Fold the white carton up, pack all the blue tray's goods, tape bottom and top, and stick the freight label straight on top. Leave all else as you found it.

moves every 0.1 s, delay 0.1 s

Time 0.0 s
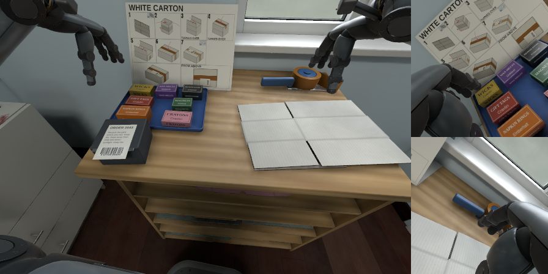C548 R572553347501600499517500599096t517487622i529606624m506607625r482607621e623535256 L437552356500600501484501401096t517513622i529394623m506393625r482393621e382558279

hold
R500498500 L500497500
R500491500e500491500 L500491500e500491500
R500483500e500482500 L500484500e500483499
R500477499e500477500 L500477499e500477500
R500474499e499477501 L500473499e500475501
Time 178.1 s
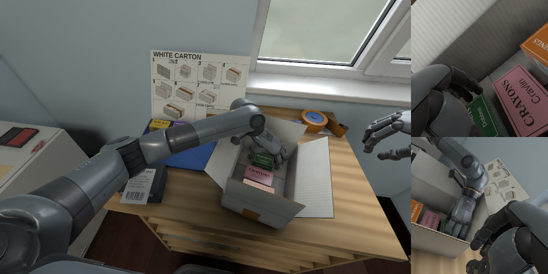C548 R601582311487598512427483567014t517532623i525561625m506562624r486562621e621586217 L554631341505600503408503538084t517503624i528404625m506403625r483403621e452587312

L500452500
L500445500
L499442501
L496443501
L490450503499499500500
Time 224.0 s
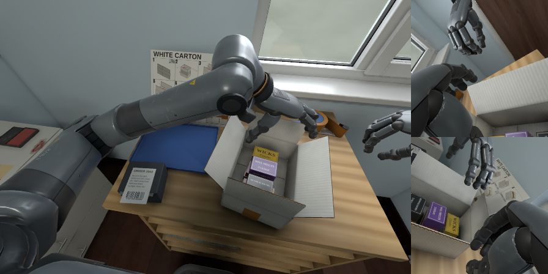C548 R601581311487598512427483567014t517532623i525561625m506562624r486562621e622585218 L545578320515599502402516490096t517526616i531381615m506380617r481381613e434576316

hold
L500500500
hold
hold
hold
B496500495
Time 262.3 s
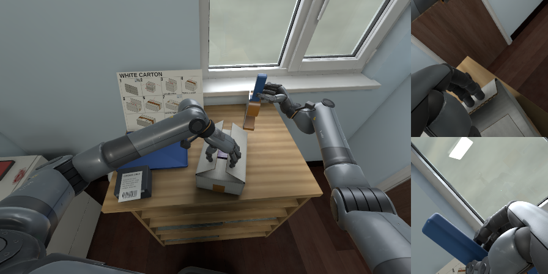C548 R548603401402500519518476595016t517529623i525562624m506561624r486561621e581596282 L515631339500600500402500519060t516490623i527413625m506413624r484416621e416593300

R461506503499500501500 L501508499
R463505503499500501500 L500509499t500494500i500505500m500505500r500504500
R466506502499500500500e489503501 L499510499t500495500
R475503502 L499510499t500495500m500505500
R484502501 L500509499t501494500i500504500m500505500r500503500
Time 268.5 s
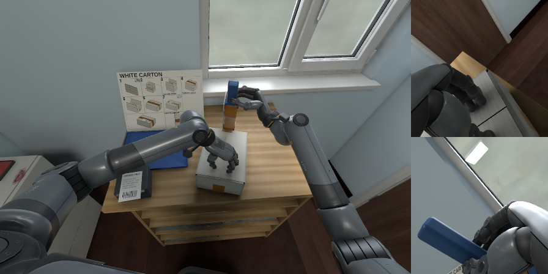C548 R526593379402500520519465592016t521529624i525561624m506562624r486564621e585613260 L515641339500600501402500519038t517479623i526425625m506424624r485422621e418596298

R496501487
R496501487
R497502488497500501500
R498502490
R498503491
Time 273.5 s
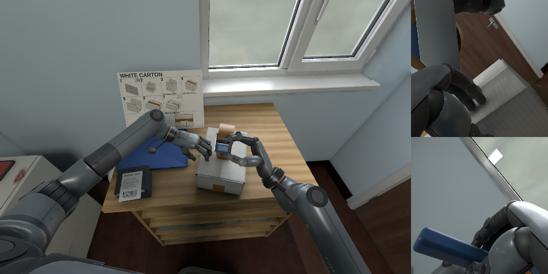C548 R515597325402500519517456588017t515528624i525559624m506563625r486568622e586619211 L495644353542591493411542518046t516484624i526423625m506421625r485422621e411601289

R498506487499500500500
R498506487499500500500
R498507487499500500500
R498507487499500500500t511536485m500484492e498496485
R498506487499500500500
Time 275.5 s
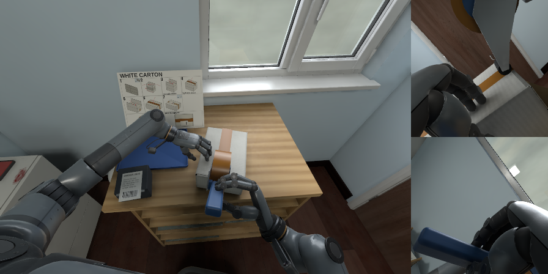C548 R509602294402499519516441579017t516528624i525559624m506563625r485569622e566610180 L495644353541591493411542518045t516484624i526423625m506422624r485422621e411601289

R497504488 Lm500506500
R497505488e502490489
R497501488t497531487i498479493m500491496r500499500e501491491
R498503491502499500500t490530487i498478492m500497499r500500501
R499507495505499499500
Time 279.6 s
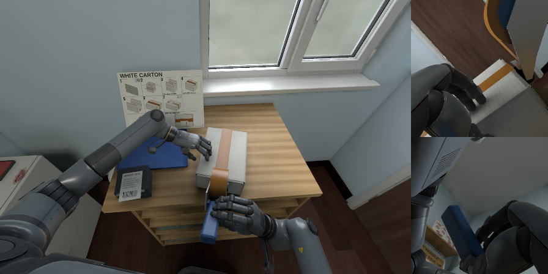C548 R507617287402499519501400502014t527530623i525566626m506556623r487552620e565620198 L495644353541591493411542518045t516484624i526423625m506422625r485422621e411601289

R500505503
R500506503
R500506503i499478492r500499500
R501505503
R501505503
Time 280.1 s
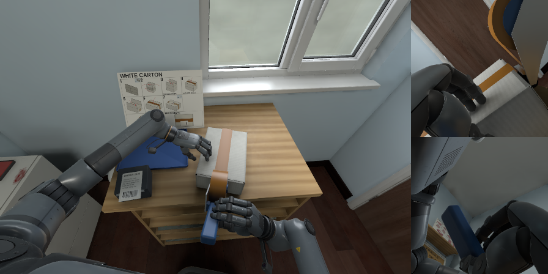C548 R507620287402499519501400502015t527530623i525567626m506556623r487553620e565621199 L495644353541591493411542518045t516484624i526423625m506422625r485422621e411601289

R500505504r500501500
R500505503
R500505503
R500504503i499477492m501499500r500499500
R500502503
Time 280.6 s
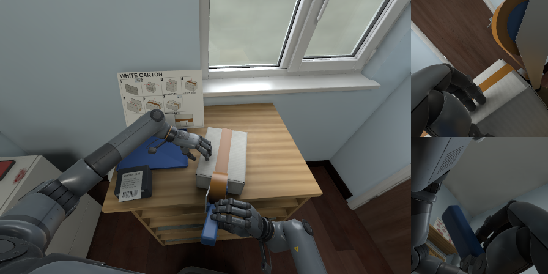C548 R507623287402499519501400502015t527530623i525567626m506556623r487553620e564621200 L495644353541591493411542518045t516484624i526423625m506422625r485422621e411601289

R500500503501501499500
R501499503497501500500m501499499r500501500
R501498501491500501500
R500497501486500502500
R499496500483500504500t485532485m501497499r500499500
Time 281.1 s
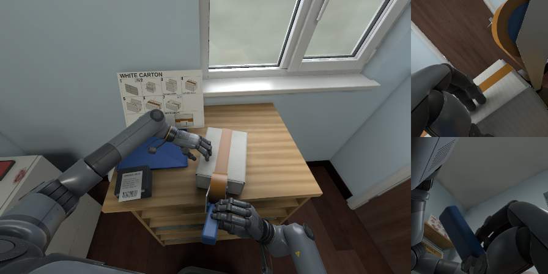C548 R507623287402500519503402519016t523531623i525566626m506559624r487554620e564619195 L495644353542591493411542518045t516484624i526423625m506422625r485422621e411601289

R499495499481500504500
R500492499480499504500t488531485i498475490m501494498e506490482
R499486499481499504500e509488481
R498475499480500504500t492532486i499479491m501493497r500494497
R497467500480500504500
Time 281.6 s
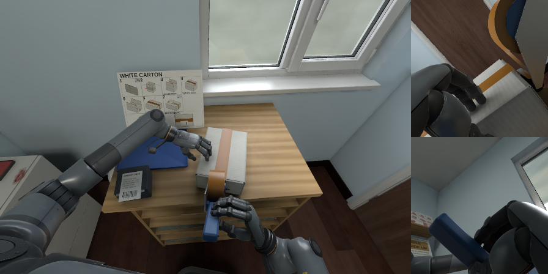C548 R507616286402500519510418556016t511529623i525561624m506561625r486560622e567612184 L495644353542591493411542518045t516484624i526423625m506423624r485422621e411601288

R497471500484500504500t496532487i499483493m501493497r501490496
R500481501490501503500 L498504500t500496500i500503500r500503500
R510496510494501501500 L493498501t500494500i499506500m500506500r500505500
R522506518496500501500t502533487m501493497 L486488502m500506500
R537504518494500502500 L477473502500499501500t500494500i499506500m500506500r500505500
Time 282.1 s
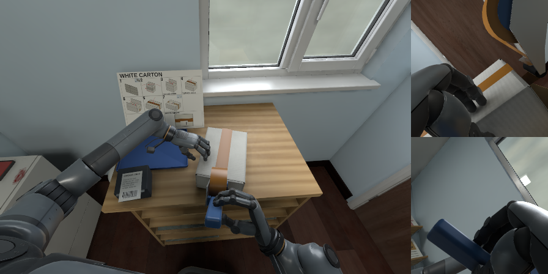C548 R511609290402500519514433573016t507528622i525561624m506561625r486560622e572609181 L492642353541591492411541517036t516479624i526428625m506427625r485426621e409599288

R550497514491500502500t504533487e524494504 L470462497500498501500t500498500i500501500m500501500r501506500
R556492510490500502500e529489501 L467459484500495500500t501492498i500505499m500502499
R559490510490500503500t505533487r501490496e528488501 L467462473499492499500t500498500i500502500m500503500r500502500
R558489514489500503500e523492504 L469465469499491499500t501494499i500504500m500502500r500501500
R556488519490500502500t506533487e517497508 L472469471499492499500t501490498i500506499m500503500
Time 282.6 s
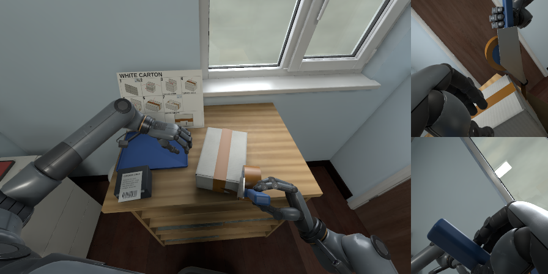C548 R541606297402500519516450585017t509528623i525561624m506561624r486559621e587604183 L475622344541591497409541507025t517473624i525432625m506431625r485432621e391590274

R554487525491501502500e511505515 L480477478499495499500t500501500i500499500m500501500
R552487529491501502500t507534487r500491496e515506521 L488486486499497499500
R551487533491500502500 L495494494
R549486534492500502500 Li500499500
R549485535492501502500t507534487 L500500500500500500500
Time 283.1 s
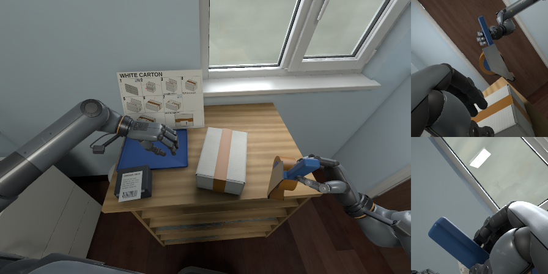C548 R572599315402500518517469593017t511528623i525561624m506560624r486558621e599604195 L469615337542591499409542502025t517474623i525432625m506432624r486432621e384586264

R549485534492501502500e522498533 L500500500
R549485534492501502500e521496535 Le499496501
R548485533492501502500t508535487
R546485532492501501500
R543487530493501501500
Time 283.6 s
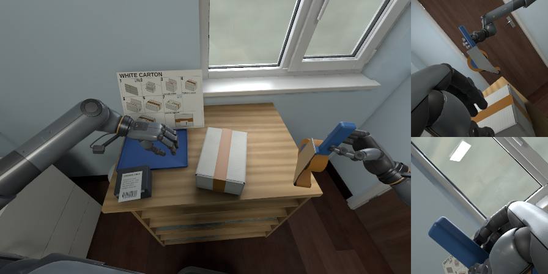C548 R598591333402500519518485597017t513528623i525562624m506560624r487557620e611600214 L469615338542591499409542502025t517474624i525432625m506432624r486432621e384585264

R532489522495501501500
R519492512496500501500t508534486i499482493
R508495504
hold
hold
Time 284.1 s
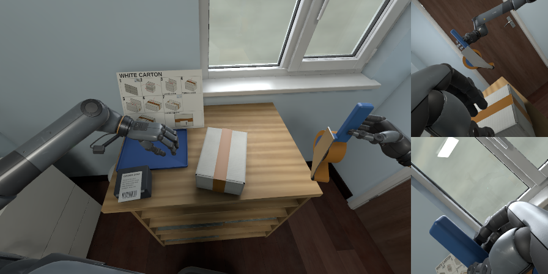C548 R606589338402500518518490598017t514528623i525562624m506560624r487557620e616596223 L469615337542591499409542502025t517474624i525432625m506432624r486432621e384585264

hold
R500499500500501500500t508534486
hold
R499499499 B504500505
B515500519
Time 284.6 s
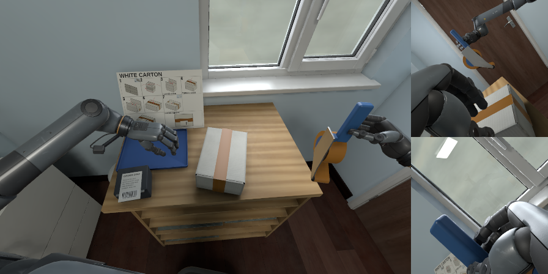C548 R606589338402500520519490598017t515528623i525562624m506560624r487556620e616596223 L469614338542591499409542502025t517474624i525432625m506432624r486432621e384585265

R498499502t508535486m500494498 L499501501 B531501538
L498503505 B543502553
B548503560
B546503556
R497498498 B539502545
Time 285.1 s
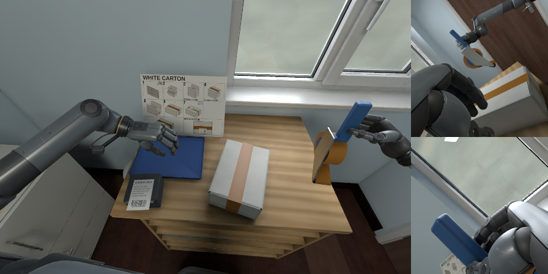C548 R605590338402500519519491598017t516528623i525563624m506560624r487556620e615596216 L469615337542591499409542502025t517474624i525432625m506432624r486432621e384584262

B525501527
R501496491
L502496493
hold
hold
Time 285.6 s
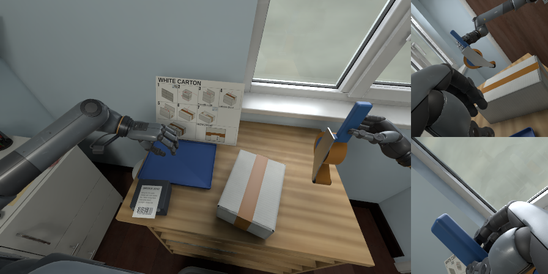C548 R605589339402500519519490598017t516528624i525563624m506560624r487555620e615596223 L469614338542591499409542502025t517474624i525432625m506432624r486432621e383585265

Rt508535486i499480492 L499502503
hold
hold
hold
hold
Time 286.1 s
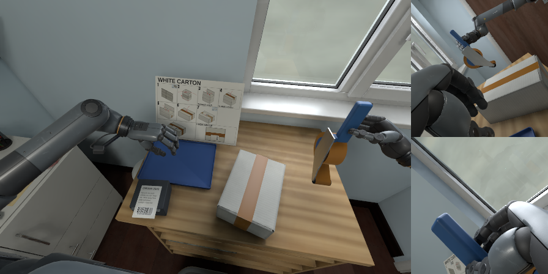C548 R605589338402500519519490598017t517528624i525563624m506560624r487555620e616596222 L469615337542591499409542502025t517474624i525432625m506432624r486432621e384585264

hold
R499500501 L499502501
R499506501e500506500 L499507501e500507500
R499514499e500515500 L499514499e500515500
R500520499e500521500 L500520499e500520500
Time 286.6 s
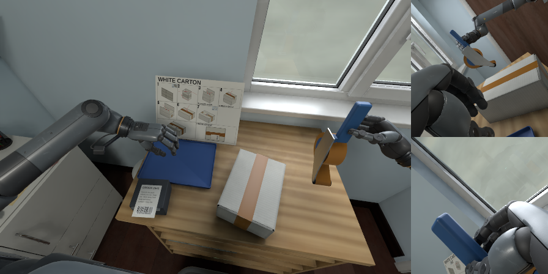C548 R605590338402500519519490598017t517528624i525563624m506560624r487555620e616595222 L469615337542591499409542502025t517474624i525432625m506432624r486432621e384584264

R500522499e500522500 L500523499e500522500
R500520500e500521500 L500521500e500521500
R499514500e501517500 L500515500e500518500
R499505500e501509500 L499506499
L499501499
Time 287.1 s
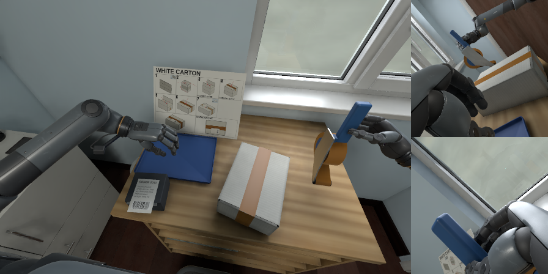C548 R605589338402500519519491598017t517528624i525563624m506560624r487555620e616596222 L469614337542591499409542502025t517474624i525432625m506432624r486432621e384585264

R500498498
hold
hold
R504501507499499500500
R510503515498498500500
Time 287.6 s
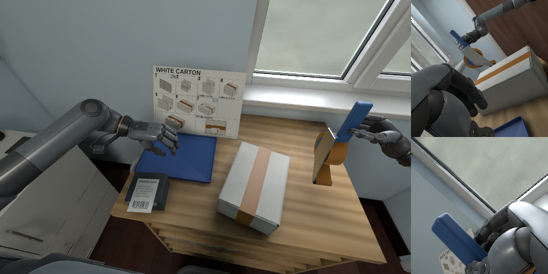C548 R607589340402500518518491598017t517528624i525563624m506559624r487555620e616596224 L469615338542591499409542502025t517474624i525432625m506432624r486432621e384585265

R519506527497496500500
R525509537495494500500
R522509541495493497500
R514509538496494493500
R502506531497494489500
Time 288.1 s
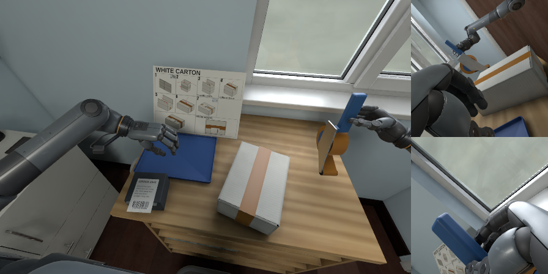C548 R616595357400505508508498600017t517528624i525563624m506560624r487555619e615588253 L469615337542591499409542502025t517474624i525432625m506432624r486432621e383585264

R493504525498494485500
R488503521499495483500
R486506519500495482500
R485509517500495482500
R484512516500495482500
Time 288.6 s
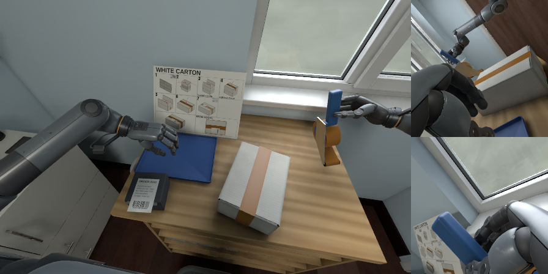C548 R611600368406534496496500600017t517528624i525563624m506560625r487555620e612578270 L469615337542591499409542502025t517474624i525432625m506432624r486432621e384585264

R484514514501496481500
R483515512502496481500
R483516511502496481500
R484517510502496481500e498500502
R485518509503497481500e501502499
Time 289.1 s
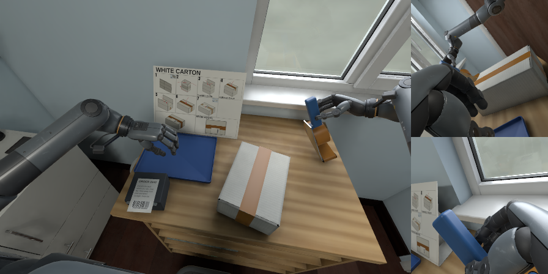C548 R603610375424564490487500599017t517528624i525563624m506560625r487555620e609578274 L469615337542591499409542502025t517474624i525432625m506432624r486432621e384585264

R486519508503497481500
R487521507503497482500
R488523508503498482500
R488526509503498481500
R489528508504498481500t503533486i498477491
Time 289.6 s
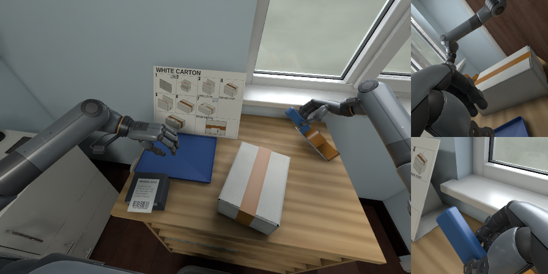C548 R597624380451587490481501598017t520530624i525565625m506560625r487554619e608581274 L469615338542591499409542502025t517474624i525432625m506432624r486432621e384585264

R490528508504498482500
R492528508504498483500
R493527509504499485500
R494525509504499487500t501532486
R496523509504499488500
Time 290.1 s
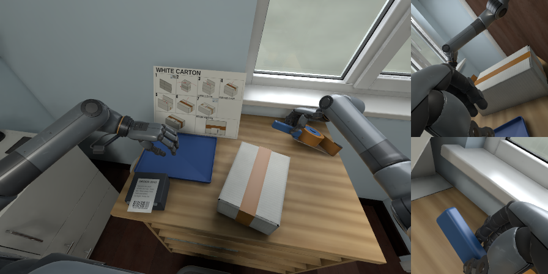C548 R593639385480598495478501598017t521530623i525566625m506560625r487553619e604585275 L469615338542591499409542502025t517474624i525432625m506432624r486432621e384585264

R497521509504499489500
R497521509503500489500
R497519508503500490500
R498515506502499493500t500532487r500498499
R499510504501499496500t500524491i499481493m500496498
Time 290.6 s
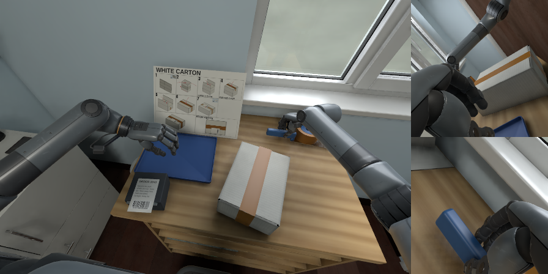C548 R593650389499600499478501597017t520530624i525566625m506559624r487553618e599588278 L469615338542591499409542502025t517474624i525432625m506432624r486432621e384585265

Rt500509498i500493499m500499500r500499500
R500503500t501500500i500501501m500501501r500501500
R500502499t501500499i500503500m500502500
Rt501500500i500503500m500502500r500502500
Rt500499500i500503500m500503500r500503500
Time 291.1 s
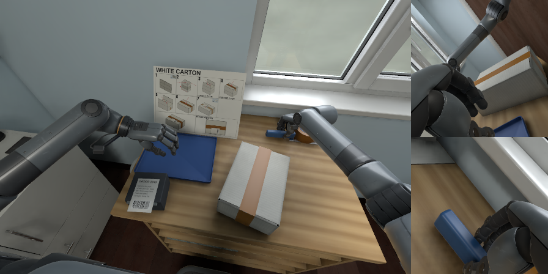C548 R593651390500600500477500597022t520527624i525568625m506562624r487555619e598588279 L469615338542591499409542502025t517474624i525432625m506432624r486432621e384585265

Rt500496500i501505500m500507500r499509501
Rt498491499i501509499m500512500r499517502
Rt498489500i501509499m500514500
Rt498492500i501505499r499512501
Rt498497500r499508501
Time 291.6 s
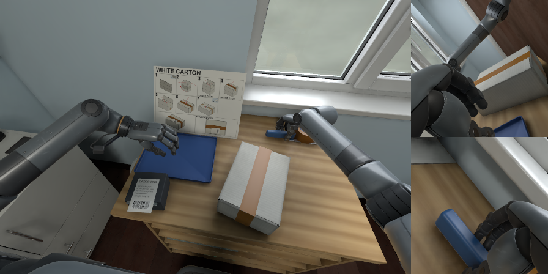C548 R593651390500600500477500597044t518516624i526578625m506576625r485572621e598588279 L469615338542591499409542502025t517474624i525432625m506432624r486432621e384585265

Rm500501500
Rr500503500
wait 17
R501500500
hold
hold
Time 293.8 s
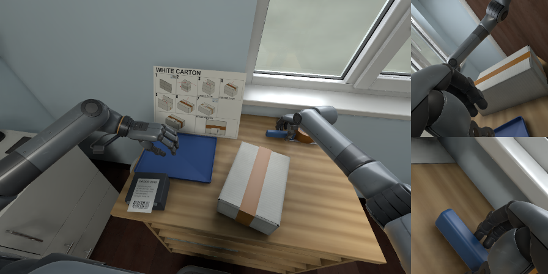C548 R593651390500600500477500597045t517516623i526578624m506578625r485578621e598588279 L469615338542591499409542502025t517474624i525432625m506432624r486432621e384585264

hold
R500496500
R500490500
R500481500
R501474499e511491496
R505470494e517489492
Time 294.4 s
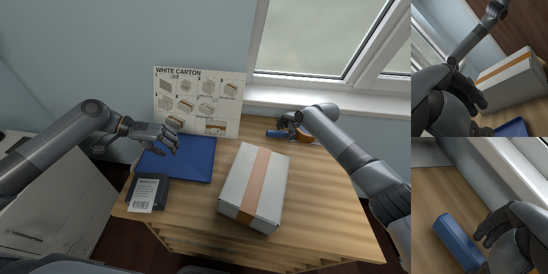C548 R593645390500600500477500597045t517516623i526578624m506578625r485578621e601586278 L469615337542591499409542502025t517474624i525432625m506432624r486432621e384585264

R509468489t500503500i500498500m500497500r500497500
R516468480t500509500i499492500m500492500r501492500
R523468472t500512500i499489500m500488500r501488500
R528469466t500511500i499489500m500488500r501488500
R531469464t500501500i500498500m500499500r500495500
